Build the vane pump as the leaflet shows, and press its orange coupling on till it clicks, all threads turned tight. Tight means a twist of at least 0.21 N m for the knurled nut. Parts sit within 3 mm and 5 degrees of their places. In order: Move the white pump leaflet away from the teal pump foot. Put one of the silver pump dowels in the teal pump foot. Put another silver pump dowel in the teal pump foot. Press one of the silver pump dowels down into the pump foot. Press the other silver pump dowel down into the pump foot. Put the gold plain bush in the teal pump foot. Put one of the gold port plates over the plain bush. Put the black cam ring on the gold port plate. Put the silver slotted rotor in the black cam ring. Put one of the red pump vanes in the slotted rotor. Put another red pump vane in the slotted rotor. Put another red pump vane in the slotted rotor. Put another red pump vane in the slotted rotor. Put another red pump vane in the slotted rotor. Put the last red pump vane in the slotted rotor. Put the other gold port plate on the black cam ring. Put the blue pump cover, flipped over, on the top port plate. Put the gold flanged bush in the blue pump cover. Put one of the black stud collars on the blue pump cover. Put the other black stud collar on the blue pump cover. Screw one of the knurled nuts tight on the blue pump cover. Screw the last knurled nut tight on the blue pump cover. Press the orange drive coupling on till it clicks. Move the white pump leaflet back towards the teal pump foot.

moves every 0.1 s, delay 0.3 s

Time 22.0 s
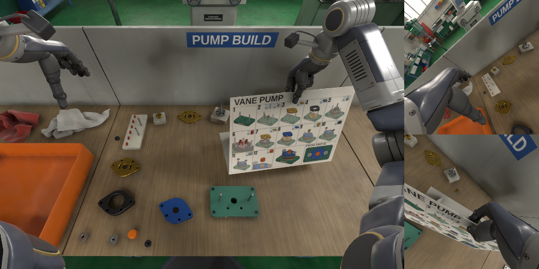C553 R573595361505588453492547588000t515545622i523556625m508557623r490543556l478542551e602571298 L420566338500600500502500400096t515512623i521394624m504394625r487393622l472396602e375558266 E500553

R544494496500501500500
R544493496500501500500
R543495495500501500500
R539498496500501500500
R535502497
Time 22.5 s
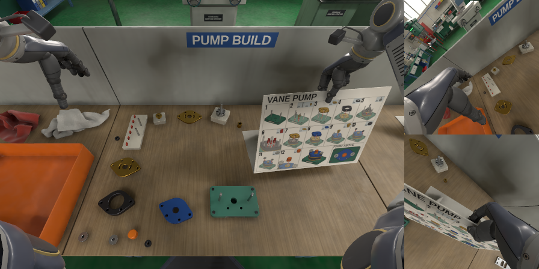C553 R598592360503588453494547588000t515545622i523556625m508557623r490543556l478542551e610564291 L420566339500600500502500400096t515512623i521394624m504394625r487393622l472396602e374558266 E500553

R526510497500501499500
R517516497
R510518498e501505497
R504516499
R500512499
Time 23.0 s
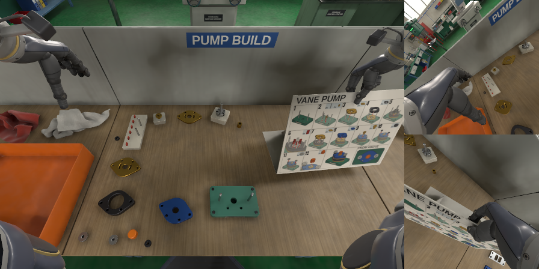C553 R618594359502588453496547588000t515545622i523556625m508557623r490543556l478542551e612562288 L420566339500600500502500400096t515512623i521394624m504394625r487393622l472396602e374558266 E500553

R499508499
R499503499
hold
Rt508540472m497480489
hold
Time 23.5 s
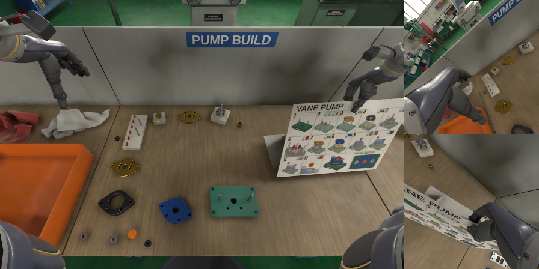C553 R621602359502588453496547588000t515545622i523556625m508557623r490543556l478542551e613566287 L420566338500600500502500400096t515512623i521394624m504394625r487393622l472396602e374558266 E500553

hold
hold
R498498498
hold
hold
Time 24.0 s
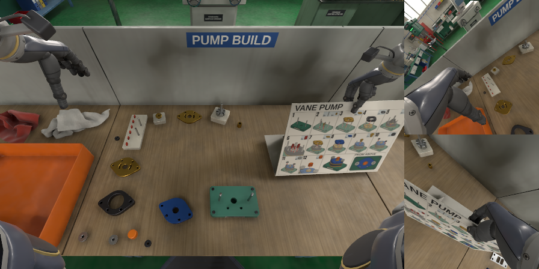C553 R621603359502588453496547588000t515545622i523556625m505557623r490543556l478542551e613566287 L420566339500600500502500400096t515512623i521394624m504394625r487393622l472396602e374558266 E500553

hold
R499500499
R499502499
R499504500
R499504500
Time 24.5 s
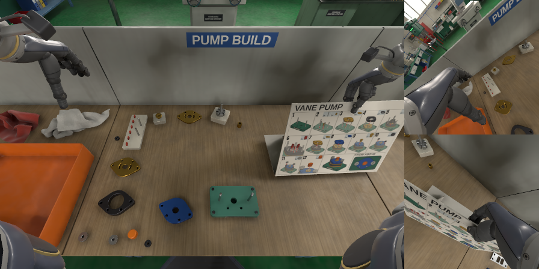C553 R621603359502588453496547588000t515545622i523556625m505557623r490543556l478542551e613566287 L420566339500600500502500400096t515512623i521394624m504394625r487393622l472396602e374558266 E500553

R498504499
R499504498
R500503498
R499503499
R499504499
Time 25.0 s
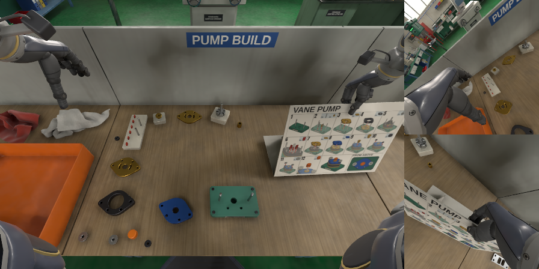C553 R620605359502588453496547588000t515545622i523556625m505557623r490543556l478542551e613567287 L420566339500600500502500400096t515512623i521394624m504394625r487393622l472396602e374558266 E500553

R499504499
R499504499
R499504499
R499504498
R500504498
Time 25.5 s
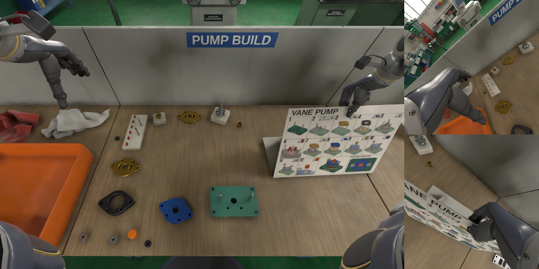C553 R621608359502588453496547588000t515545622i523556625m505557623r490543556l478542551e613569286 L420566339500600500502500400096t515512623i521394624m504394625r487393622l472396602e374558266 E500553

R500503498
R500501499
hold
hold
hold
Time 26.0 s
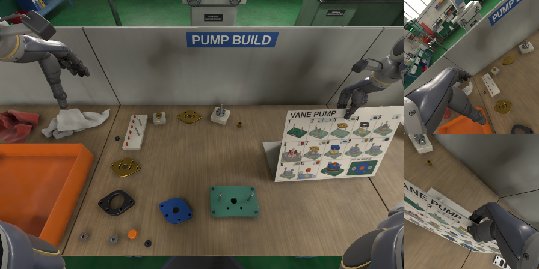C553 R621611359502588453496547588000t515545622i523556625m505557623r490543556l478542551e612571286 L420566339500600500502500400096t515512623i521394624m504394625r487393622l472396602e374558267 E500553

hold
Li499500500m500510500r500504501
Li497500500m500534493r500524499l501512505
Li495500500m501554471r501557481l504543504
Lm502547457r502558455l507562480
Li497500500m502524463r503535451l505547455
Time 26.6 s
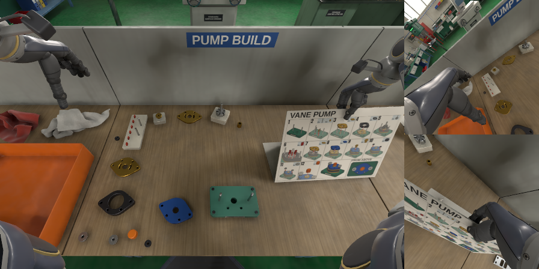C553 R621611359502588453496547588000t515545622i523556625m505557623r490543556l478542551e612571286 L420566339500600500502500400096t515512623i521394624m504397625r488394622l472396602e374558267 E500553

Lr501509469l502519458
Rt507540472 Lm500502493l500501480
Lm500501495r500500495l501499493
R499500498t504528484i497481491m500487493 L499502501t500495501i500510501
R499499498t501507497i499495498m500497498 L499511506500498500500t500488502i500516500m500500498
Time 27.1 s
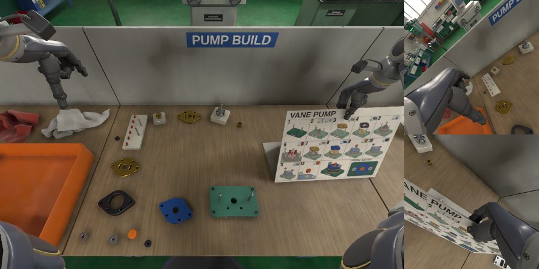C553 R621611359502588453496547588000t515545622i523556625m505557623r490543556l478542551e612571286 L420566339500600500502500400072t515512623i515395624m506456578r490460570l478462564e374558267 E500553

Rt501499500i502501500m500501500 L500521512501496500500t500487501i500515496
Rt501498500i503502500m500502500 L500530519501494500500t500489498i500514486
Rt500497500i501503500m500503500 L499538525501493500500t500490492i501512484
Rt500493500i501505500m500505500r500500501l500500501 L499546530501491500500t500488485i501510489e508519512
Rt500482501i501515500m500516501r500500503l500499504 L500551533502490501500t500490485i501509496e510520514
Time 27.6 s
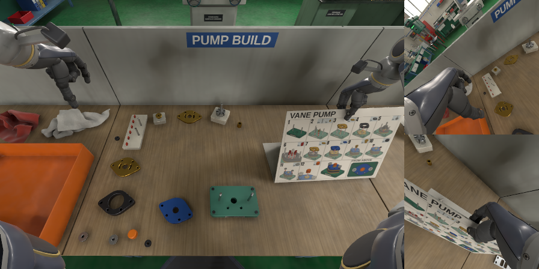C553 R621611359502588453496547588000t515543623i522558625m505558624r490543556l478542551e612571286 L420572343500600500506500400049t515499625i515413622m506457574r490460567l479461560e375561268 E500553

Rt501481502i501519500m501520501r500499504l501497504 L500553535502490501500t501489490e512521516
R500496500t500486501i501512500m501514501r500498506l500499504 L500553535502490500500t501489496i501505500e515524517
R499489504t500493500i500502500m501501500l500500502 L499554536503489501500t501490499i501505500e517524518
R499481509t500497500i500497500m500495500r500501503l501500502 L499554536503489501500t500498499i500502499r500499499e519522519
R499474512m500495500r500500502l501500502 L499554536502490500500t500494497i501510496m500500498r500499498l500499498e522521521
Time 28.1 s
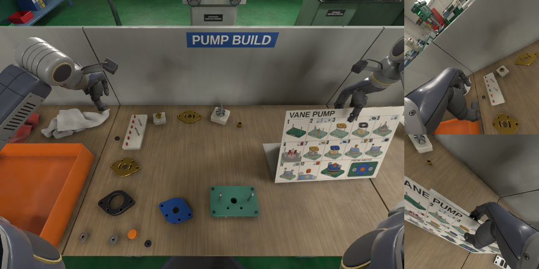C553 R621611359502588453496547588038t515524624i523576625m506578625r490542560l478540554e612571286 L420599361499600501523501403023t516481607i517430608m506457574r490460567l479461560e379572274 E500553

R499473513r500500502 L499554535502490500500t500501500i500502500m500499500r500500499l500500499e525519523
R499477511r500499502l500500502 L499552534502489501500t501498500m500500501e527517523
R499484507 L500548531503490501500t501496499i501503499m500500501e528514523
R499492502 L500542524502493500500t500501500i500499500r500500501l500500501
L499535516502495500500t500500501
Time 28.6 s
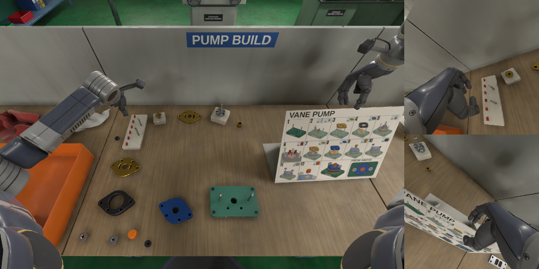C553 R620599365502588453496547588040t515520624i524575625m506574625r490541565l478540558e609562292 L419630381498600504542504409012t517474606i518436607m506456574r490460565l479461559e390584285 E500553

R500499497500500500500l501499501 L499526508
L499518502501498500500
L499508500
hold
hold
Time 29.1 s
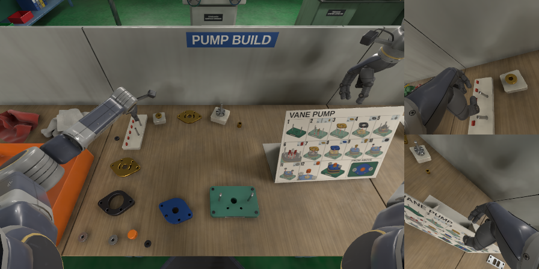C553 R620597367502588453496547588040t515520624i524575625m506574625r490540566l479539559e607559295 L419649391497600506551506414011t517472607i518435607m506457574r490460566l479461560e402590293 E500553

L499499499
hold
hold
L498499498
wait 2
L502506502
L503513504
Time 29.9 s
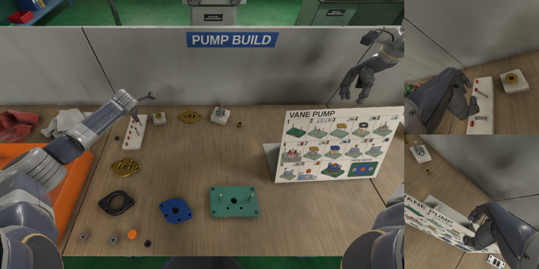C553 R620597367502588453496547588040t515520624i524575625m506574625r490540566l479539560e607559295 L419651392497600506551507415011t517472607i518435607m506457574r490460566l479461560e403591293 E500553

L502515504
L501514502
L500513500e506501503
L500512498e504501502
L499507498
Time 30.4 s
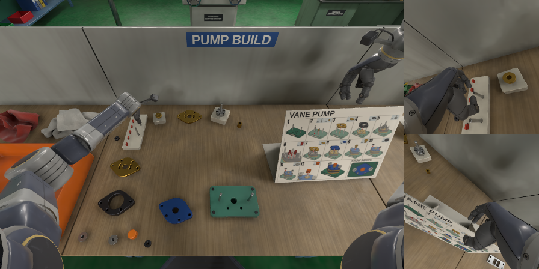C553 R620597367502588453496547588040t515520624i524575625m506574625r490540566l479539560e607559295 L420655393497600506551507414011t517472607i518435607m506457574r490460566l479461560e405593294 E500553

hold
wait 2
Lt500495500i500504501
hold
Li500505500
Lt500498500i501506500
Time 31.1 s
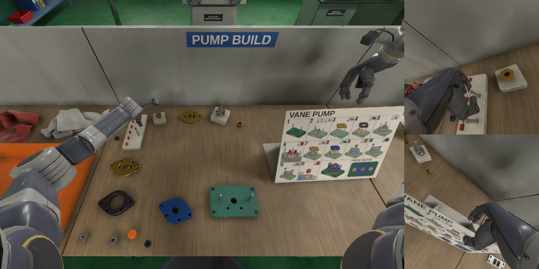C553 R620596367502588453496547588040t515520624i524575625m506574625r490540566l479539560e607559295 L420660393497600506551507414011t517472607i518435607m506457574r490460566l479461560e407593295 E500553

Li501506500
Lt500498500i501505500
Lt500497499i500506499
Li500505499
Lt500501499i500501499
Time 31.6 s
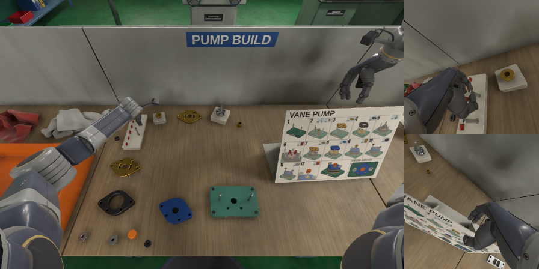C553 R620596367502588453496547588040t515520624i524575625m506574625r490540566l479539560e607559295 L420660393497600506551507414001t517466607i519443608m506457574r490460566l479461560e407593295 E500553

Lt501499498i501502498m500500498r500500498l500500498
Lt501497498i501503498m500500497r500500497l501500497
Lt500497499m500500497r500500497
Lm500500497r500500497l501499498
Lr500499498l500499498
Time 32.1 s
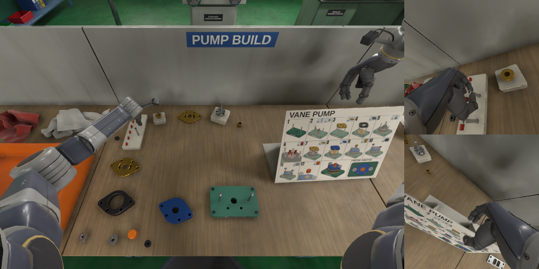C553 R620596367502588453496547588040t515520624i524575625m506574625r490540566l479539560e607559295 L420660393497600506551507414000t517466606i519446608m506457573r490460566l478461559e407593295 E500553

L499498499m500499498r500499498
L499495499500501500500
L499492499
L499490499
L499489499
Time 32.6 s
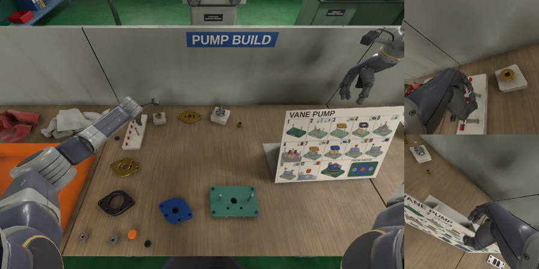C553 R620596367502588453496547588040t515520624i524575625m506574625r490540566l479539560e607559295 L419660393497600506551507414000t517465606i519446608m506456569r490459561l479460555e407593295 E500553

L499490499
L500493499
hold
hold
L499499499
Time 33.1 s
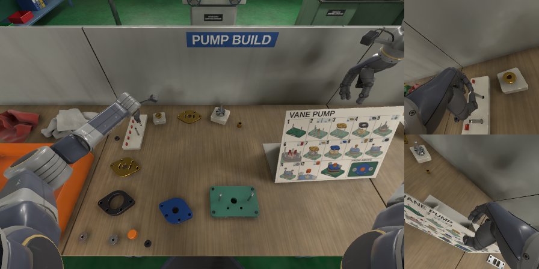C553 R620596367502588453496547588040t515520624i524575625m506574625r490540566l479539560e607559295 L419655394497600506551507414000t517465606i519446608m506456568r490459561l479460555e405592295 E500553

hold
L503499495
L510498489501501500500
L518498482500503500500
L525498476500504500500e496505492
L531498471500504500500e496506491
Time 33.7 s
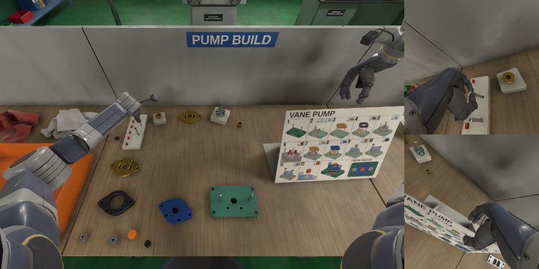C553 R620596367502588453496547588040t515520624i524575625m506574625r490540566l479539560e607559295 L420655393497600506551507414000t517465606i519446608m506456568r490459561l479460555e405592294 E500553

L536497468500505500500e498509491
L538497465499505500500e500510491
L539497465499505500500e502509493
L539497465499505500500e504509495
L539497465500505500500e506509496
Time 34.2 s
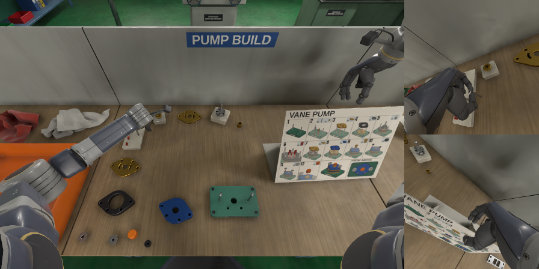C553 R620597367502588453496547588040t515520624i524575625m506574625r490540566l479539560e607559295 L437654378497600507543508410000t517465606i519446608m506456568r490459561l479460555e402596288 E500553

L539497465500505500500e508508498
L538497464499505500500e510508501
L538497465499506500500e511508502
L539497465499506499500e514508504
L538497465500505500500e517508505
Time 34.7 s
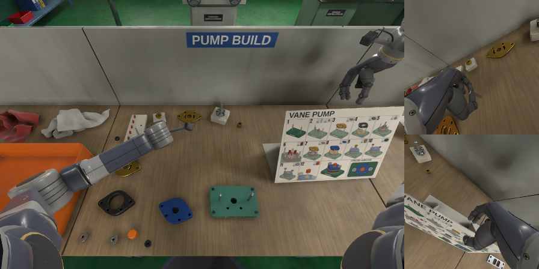C553 R620597367502588453496547588040t515520624i524575625m506574625r490540566l479539560e607559295 L460652360497600507535507406000t517465606i519446608m506456568r490459561l479460555e404602285 E500553

L538497465500505500500e520508507
L539497465499505500500e522507507
L538497465499505500500e525507508
L538497464500505500500e527507508
L538497465500506500500e530507507
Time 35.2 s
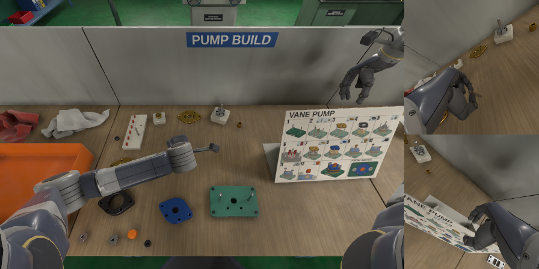C553 R620597367502588453496547588040t515520624i524575625m506574625r490540566l479539560e607559295 L482650341498600507525507403000t517465606i519446608m506456568r490459561l479460555e413606287 E500553

L538497465499506500500e533506507
L538497465500505500500e535505506
L538497465500505499500t502498499e537504505
L538497465499505499500e539502503
L538497465499505500500e540501502
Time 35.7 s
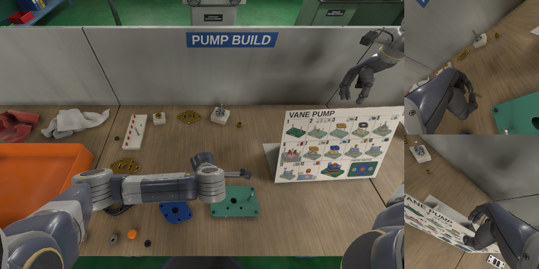C553 R620597367502588453496547588040t515520624i524575625m506574625r490540566l479539560e607559295 L502649324498600506516506401000t517465606i519446608m506456568r490459561l479460555e428610292 E500553

L537497466500505500500e541499500
L533499469500505500500e536498498
L527504474500504499500e528499496
L518510482500503499500
L508514491
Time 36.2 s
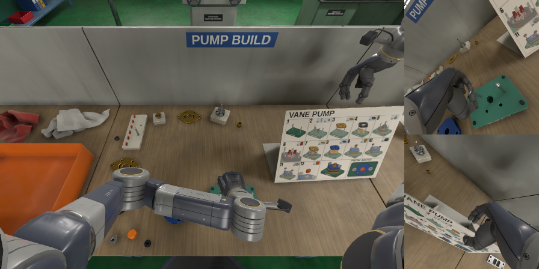C553 R620597367502588453496547588040t515520624i524575625m506574625r490540566l479539560e607559295 L525648304499600506505506400000t519465606i519446608m506456568r490459561l479460555e450611293 E500553

L502511497
L499505499
hold
hold
hold
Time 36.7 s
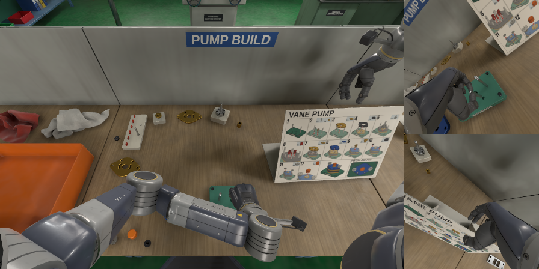C553 R620597367502588453496547588040t515520624i524575625m506574625r490540566l479539560e607559296 L532653298499600506502506400000t519465606i519446608m506456568r490459561l479460555e459612291 E500553

L500504499t499497499i500504498m500500499r500499499l500500499
L500509499500501500500t499496499m500500498r500499498l500499498
L500508499m500500497
L499505499r499499498l500499498
hold
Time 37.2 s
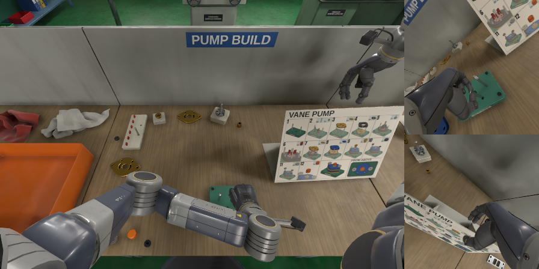C553 R620597367502588453496547588040t515520624i524575625m506574625r490540566l479539560e607559296 L532654298500600506502506400000t518465606i519446608m506456568r490459560l479460555e459612291 E500553

Lm500500499r500499498
hold
hold
L499501499
L499502499
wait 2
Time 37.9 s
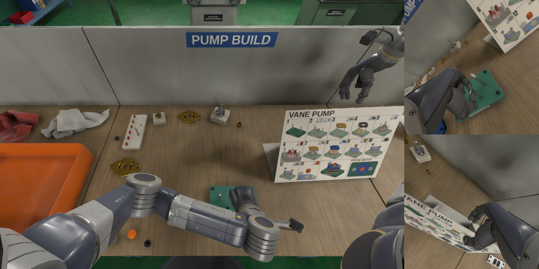C553 R620597367502588453496547588040t515520624i524575625m506574625r490540566l479539560e607559296 L533657297499600506501506400000t517465606i519446608m506456565r490457557l478459552e458613290 E500553

L499502499
hold
L499502499
hold
hold
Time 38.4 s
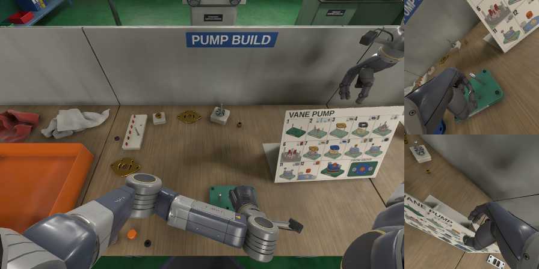C553 R620597367502588453496547588040t515520624i524575625m506574625r490540566l479539560e607559296 L533657298500600506501506400000t517465606i519446608m506456565r490457557l478459552e458613290 E500553

hold
L498501499
hold
L498502498
hold
L499502499
hold
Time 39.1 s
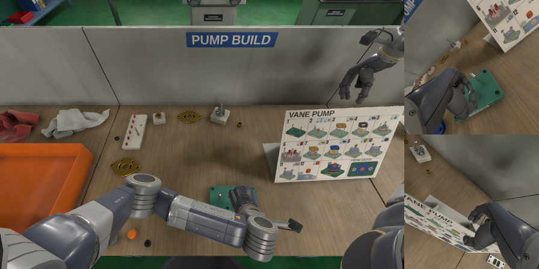C553 R620597367502588453496547588040t515520624i524575625m506574625r490540566l479539560e607559296 L533658298500600506501506400000t517465606i519446608m506456565r490457557l478459552e458613290 E500553

hold
hold
L499499499
L499498499
hold
hold
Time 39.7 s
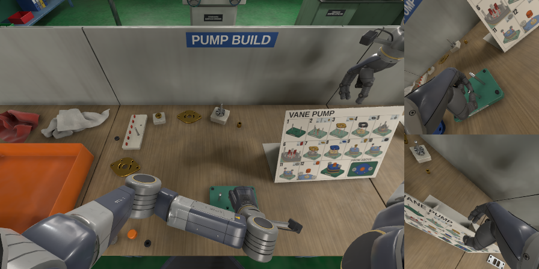C553 R620597367502588453496547588040t515520624i524575625m506574625r490540566l479539560e607559296 L532658297500600506501506400000t517465606i519446608m506456565r490457557l478459552e458613289 E500553

L499495499
L499493499t501497499
L499495499i501503499m500500501r500501501
Ll501501501
Lm500500502r500501501
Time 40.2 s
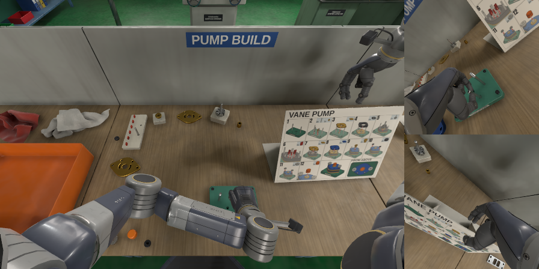C553 R620597367502588453496547588040t515520624i524575625m506574625r490540566l479539560e607559296 L532657297499600506501506400000t517465606i519446608m506456565r490457557l478459552e458613289 E500553

Lt500498499r500500501l500501501
Lr500500502l500500501
L498500500500499500500m500500501l500500501
L497501501
L497502501
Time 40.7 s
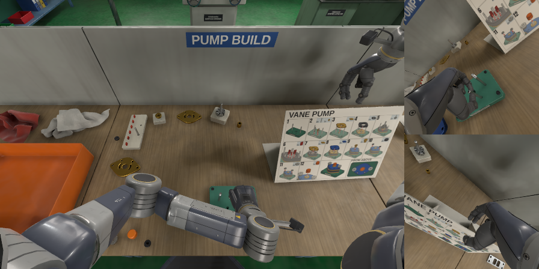C553 R620597367502588453496547588040t515520624i524575625m506574625r490540566l479539560e607559296 L532656297499600506501506400000t518465607i519446608m506456567r490458559l479460553e458613290 E500553

L498503500
hold
hold
hold
L499501498
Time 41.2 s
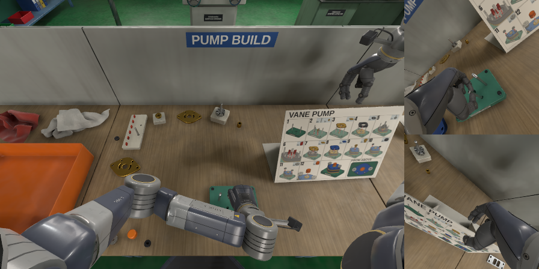C553 R620597367502588453496547588040t515520624i524575625m506574625r490540566l479539560e607559295 L532657298499600506502506400000t518465607i520446608m506456567r490458560l478460554e457613289 E500553

L499502499
L499502499
hold
hold
hold
L499500499e501497503
